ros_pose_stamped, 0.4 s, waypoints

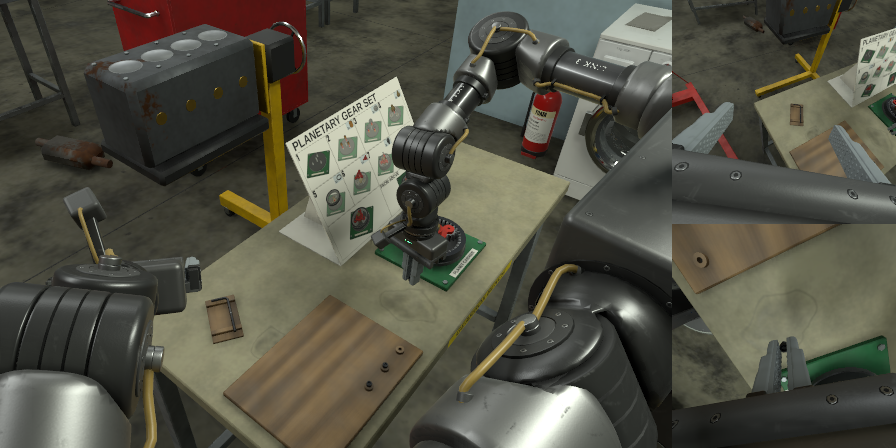R 434 -107 81, 0 0 -100, 100 -8 0, 8. L 491 383 403, 72 -40 -56, -53 -84 -8, 110. Base. Camera 45 527 821, 53 -56 -64, -72 -69 1
right_pose: {position: {x: 0.4341, y: -0.1067, z: 0.0806}, orientation: {x: -0.734, y: -0.679, z: 0.000, w: 0.000}}
right_gripper: {position: 0.0083}
left_pose: {position: {x: 0.4907, y: 0.3827, z: 0.4026}, orientation: {x: 0.844, y: -0.264, z: 0.458, w: 0.094}}
left_gripper: {position: 0.1100}
base: {forward: 0.0000, left: 0.0000, turn_left: 0.000}

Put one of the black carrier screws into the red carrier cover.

right_pose: {position: {x: 0.5046, y: -0.2192, z: 0.0998}, orientation: {x: -0.569, y: -0.822, z: 0.003, w: -0.001}}
right_gripper: {position: 0.0001}
left_pose: {position: {x: 0.4910, y: 0.3823, z: 0.4031}, orientation: {x: 0.844, y: -0.264, z: 0.458, w: 0.094}}
base: {forward: 0.0001, left: 0.0000, turn_left: 0.000}
